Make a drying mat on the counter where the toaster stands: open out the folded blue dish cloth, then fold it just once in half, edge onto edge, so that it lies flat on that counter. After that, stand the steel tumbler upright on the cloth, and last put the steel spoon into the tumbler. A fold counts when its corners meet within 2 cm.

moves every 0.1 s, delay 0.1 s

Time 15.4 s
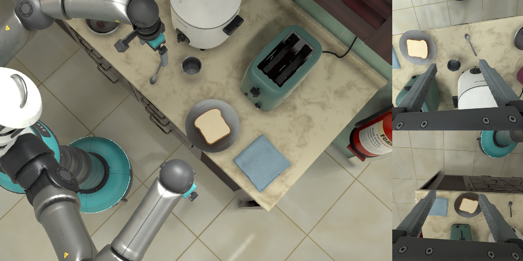C579 R492754265500600500429500571080e452701212 L472760358501600500430500571080e405713364

hold
R500502500 L500502500
R500506500e500506500 L500506500e500506500
R500512500e500513500 L500512500e500513500
R500518500e500518500 L500518500e500518500
R500522500e500521500 L500523500e500521501
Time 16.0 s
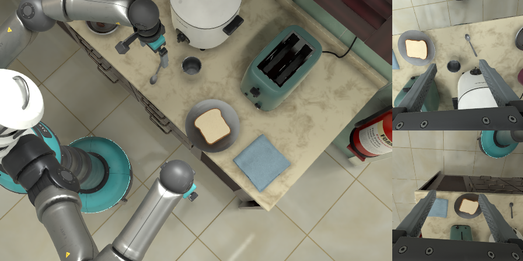C579 R492759265500600500429500571080e452706211 L472765358501600500430500571080e405718364

R500526500e501523499 L500527500e500523502
R500525500e501522499 L500524500e500522501
R500522500e500521500 L500521500e500520500
R500520500e500521500 L500519500e500520500
R500518500e500520500 L500519500e500520500
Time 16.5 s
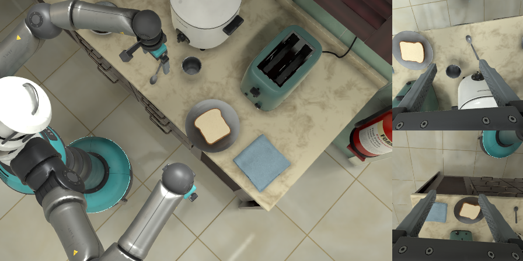C579 R492772265500600500429500571080e452718211 L472778358501600500430501571080e405729365

R500519500e500519500 L500520500e500520500
R500519500e499519500 L500519500e500520500
R500520500e500520500 L500519500e500520500
R500520500e500520500 L500520500e500520500
R500520500e500520500 L500520500e500520500
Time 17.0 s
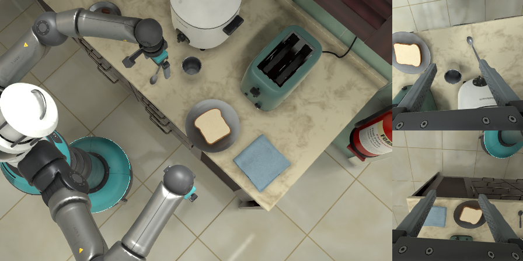C579 R492783265500600500429500571080e452728211 L472789358501600500430501571080e405740365

R500520500e500520500 L500520500e500520500
R500519500e500520500 L500519500e500519500
R500518500e499519500 L500518500e500519500
R500519500e499519500 L500519500e500519500
R500520500e500520500 L500520500e500520500
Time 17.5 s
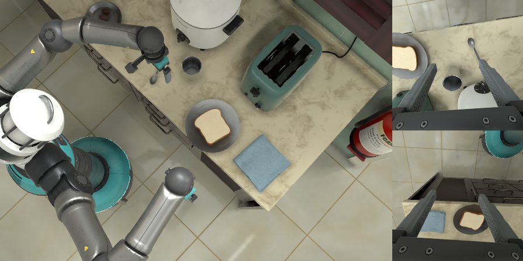C579 R492793265500600500429500571080e452739211 L472799358501600500430501571080e405751365

R500517500e499519501 L500517500e500518499
R500511500e499515501 L500511500e500515497
hold
R500501500
hold
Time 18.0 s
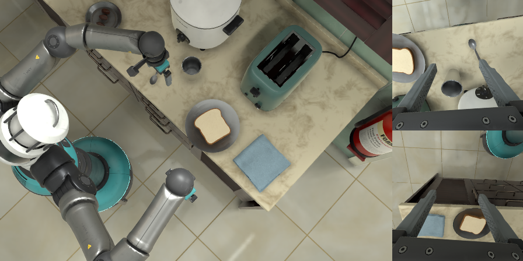C579 R492798265500600500429500571080e452745212 L472804358501600500430501571080e405757364

hold
hold
hold
R501500500
R504501501500500498500
R508502502501500496500
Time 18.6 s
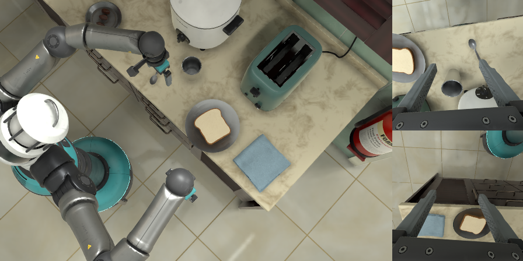C579 R493798265501600500429501571080e452745212 L472804358501600500430500571080e405757364

R513503502502501495500
R517504503502501493500
R522504504503501490500
R526503505503501488500
R530502506504500487500
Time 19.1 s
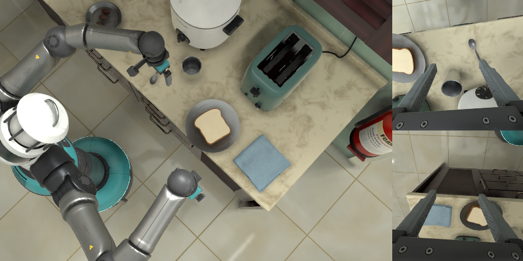C579 R503800267516599504431508572080e453747211 L472804358501600500430501571080e405757364

R534501508504499485500
R537499509505499483500
R539496510506499481500
R540493513507497480500
R540490515507495478500
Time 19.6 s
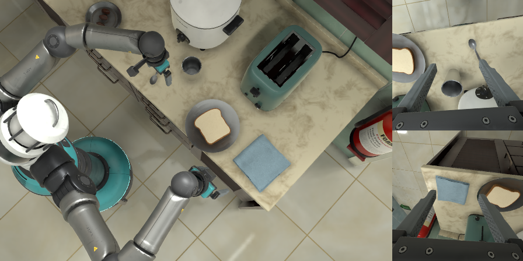C579 R523799273546588515434522572080e456752210 L472804358501600500430501571080e405757364

R539486518507494477500e504509498
R537482521507492477500e504508499
R533478525507490476500e505511498
R528475528508488475500e506513497
R521472532508485474500e506514497
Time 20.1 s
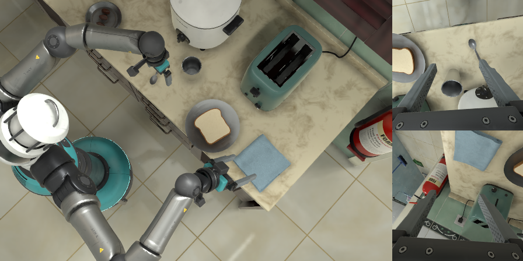C579 R541788285574557536436541566080e459757209 L472804358501600500430501571080e405757364

R513471534507483474500e506514498
R504472537505481475500e506514499
R495473538504479475500e506515499
R487475537503478476500e506516499
R480478535501477476500e506516499 L500500500
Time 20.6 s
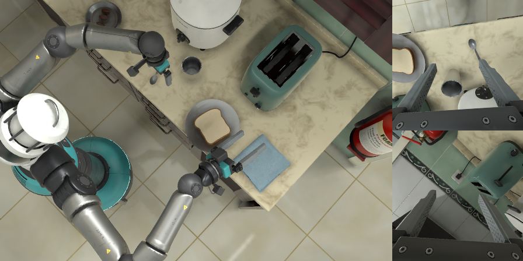C579 R542774305572518567440564548080e462765208 L472804358501600500430501571080e405757364

R474483532499477476500e506515500
R470489529497477476500e505516499
R467495526494478476500
R467502522492479477500
R468509518490481477500e505515501
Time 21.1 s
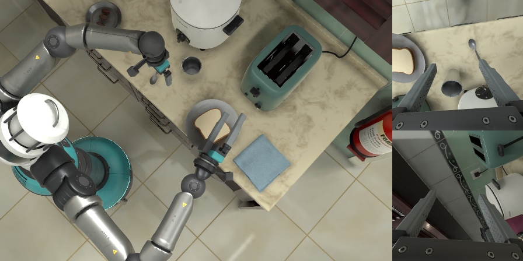C579 R526769319542498591460589520080e465772208 L472804358501600500430501571080e405757364

R470516515489482477500e506517502
R473522512487483478500e506515503
R476528509485484479500e506513504
R480534506483486480500e506512504
R484538503482487480500e506511505
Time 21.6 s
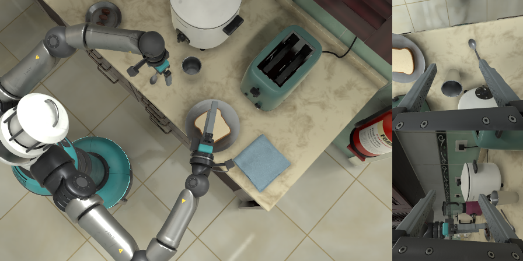C579 R513779325516509598494600492080e467779209 L472804358501600500430501571080e405757364

R489541500481488481500
R494543497480490482500
R499543494479491482500
R504542491479493483500
R509540489479495484500
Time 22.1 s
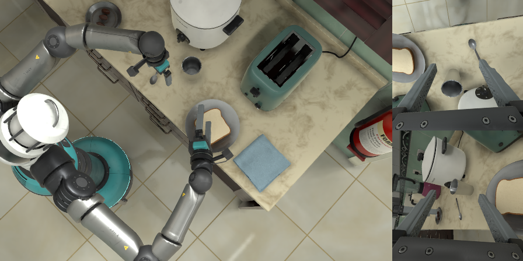C579 R509804323506544590535583457080e471785213 L472804358501600500430501571080e405757364

R512537487479496485500e506506508 Le500500500
R516533485480497485500
R519530482480498485500
R520527482480500487500
R521521482482501488500
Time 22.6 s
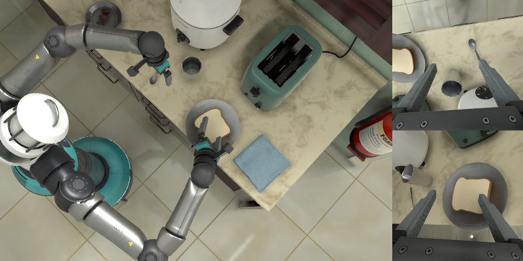C579 R518821315518571568556550434080e474789217 L472804358501600500430500571080e405757364

R522517482484501488500
R521513482485502489500
R520510484486503490500
R518507485488503491500
R517504486490502492500e503499504
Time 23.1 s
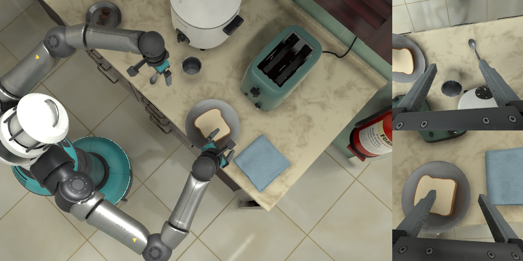C579 R528828307534581549560521423080e476791220 L472804358501600500430501571080e405757364

R515502488491502493500e503497504
R512501490492503493500
R510500492494502494500
R508500494496501496500
R506500495497501498500
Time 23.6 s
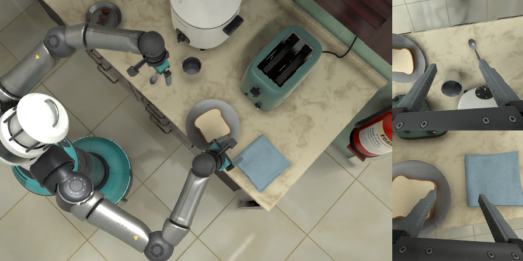C579 R535829302545582535558503419080e477790222 L472804358501600500430501571080e405757364

R503500497498501499500
hold
hold
R501503502500497500460 L492500503
R503506504500494499460 L482499508
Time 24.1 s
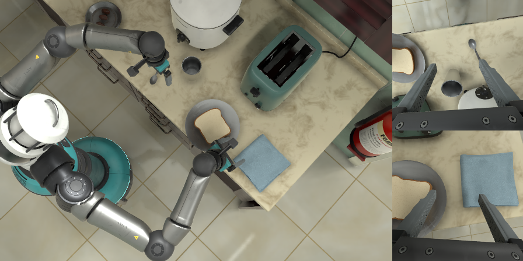C579 R537829301547582533558500418080e477791222 L471805358501600500430500571080e405757364

R504507505500493500460 L471499514
R504508505500493500460 L464499517
R504509505500493500460 L460498518
R504509505500493500460 L459498518
R504509505500493500460 L459499519
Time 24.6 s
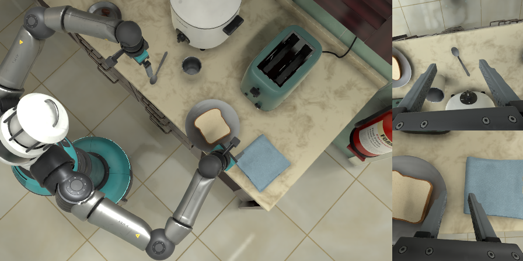C579 R539833304542582539569500427031e478792224 L452804367501600500430501571080e385755380

R503510504500494500500 L459499519e460499519
R502512503500496500500 L458499518e460499516
R501513502 L459499518e460502514
R500512501 L459499519
R499511501 L459498519
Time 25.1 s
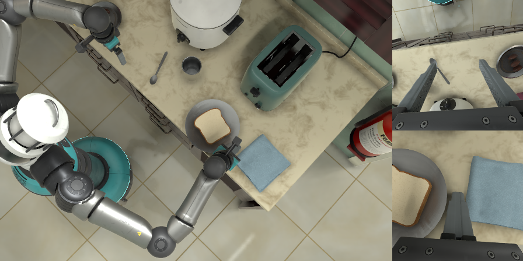C579 R540840305539582542573500432000e478794225 L429803377501600500430501571080e363756389

R498508502 L459498519
R496505504 L459499519
R493502506 L459499518
R490500509 L459499518
R489500511 L460499519e463509497
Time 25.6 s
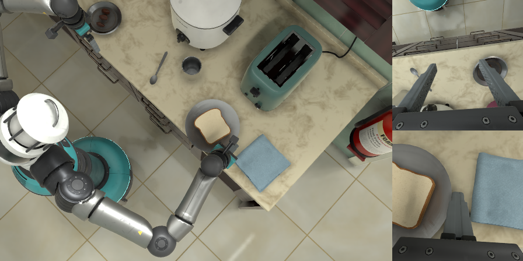C579 R537842308539582542573500432000e478795225 L407802387501600500429501571080e341762392

R489499512 L462499518
R488500511 L469499514
R490499510 L478499510
R493500507 L489499505
R495500505
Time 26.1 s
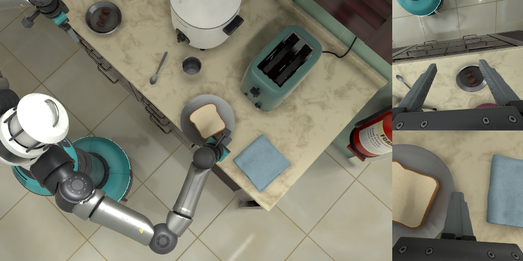C579 R532842313539582542573500432000e479796227 L392802394501600500430501571080e329766390

hold
hold
R502497498
R506492495500500500524
R512487491501502499500
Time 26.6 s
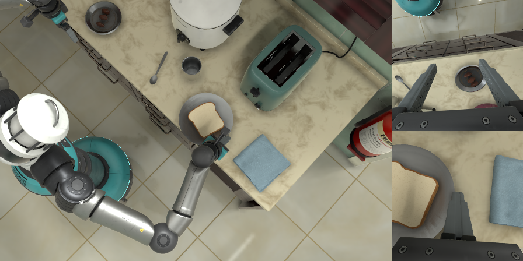C579 R532840313539582542573500432001e479796227 L393802394501600500430500571080e329766390

R517485488501505499540
R526486483501507499540
R533488478501509499540
R537493474501510499536
R537497473501509498500
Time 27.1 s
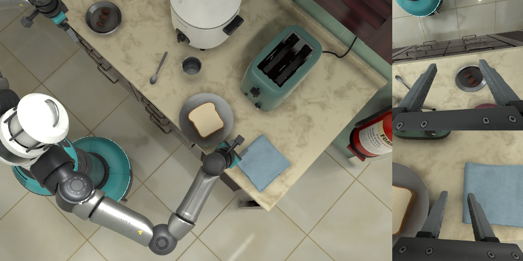C579 R547834303546580538563500423046e479794227 L393802394501600500430500571080e329766390

R535499474501508498500
R531499476501508498500
R523499483500506499500
R516500489500504499500
R508500495
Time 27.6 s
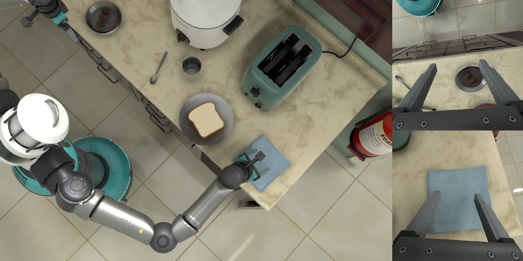C579 R561834292552579533554500416064e480795228 L393802394501600500430500571080e329766390

hold
R500500500
hold
R500501500
R500507499
R500514499
R500517499
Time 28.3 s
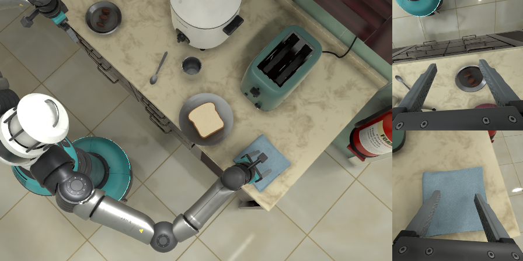C579 R562835292553578533553500415064e480795228 L393802394501600500430500571080e329766390

R500516500
R500510500
hold
hold
hold
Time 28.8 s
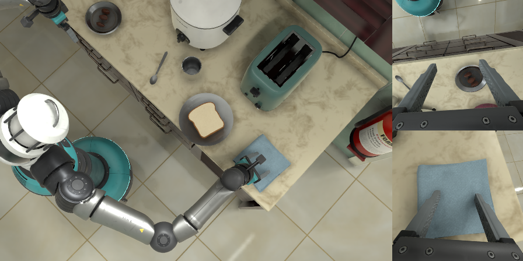C579 R562841291552579533553500415064e479797228 L393802394501600500430500571080e329766390

R500500500
R500502500
R500504500
R500505500
R500505500
R500505500
R500505500
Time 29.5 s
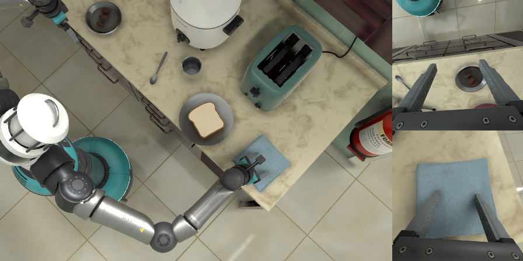C579 R562843291553578533553500415064e479797228 L393802394501600500430500571080e329766390

R500500500
hold
hold
hold
hold
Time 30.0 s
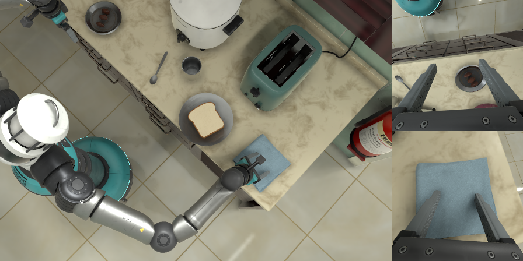C579 R562843291553579533553500415064e479797228 L393802394501600500430500571080e329766390

hold
R500501498
R502501492499499501500
R505501486499498501500
R506502481500497500500
R507502479500496500500
R507502477500496501500
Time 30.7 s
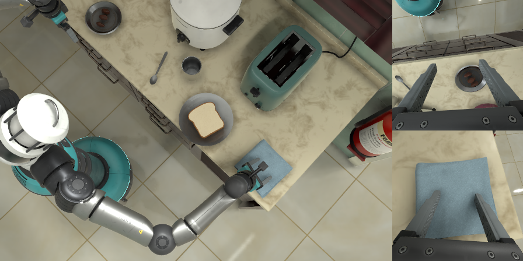C579 R565843284551579535557500418064e478796226 L392802394501600500430500571080e329766390

R507502479499497501500
R506502481499497500500
R505502484
R503502491500499500500
R501502497
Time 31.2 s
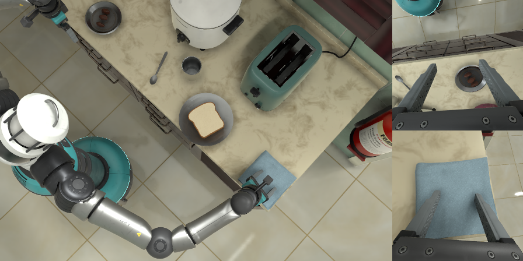C579 R567843276549579537560500420064e478795224 L392802394501600500430500571080e329766390

hold
hold
R500495500
R501489499499500500490
R506483495499500499490
R512484489499500497463
